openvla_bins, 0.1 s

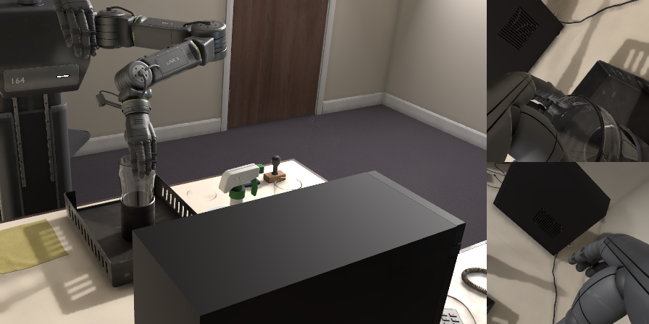R -301 -220 1073, -6 90 42, 52 39 -76, 81, tips 13 -10 103, 18 89 104, 3 90 105, -11 90 102, -24 88 86. L -248 8 1317, -6 90 43, -30 -42 86, 78, tips 13 8 103, 17 -81 106, 3 -83 106, -10 -79 102, -24 -79 90. Camera 773, 6 -90 -42

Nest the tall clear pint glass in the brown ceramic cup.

128 128 128 128 128 128 255 128 128 128 128 128 128 128 128 128 128 128 128 128 128 128 128 128 128 128 128 128 198 128 128 128 128 128 128 128 128 128 128 128 128 128 128 128
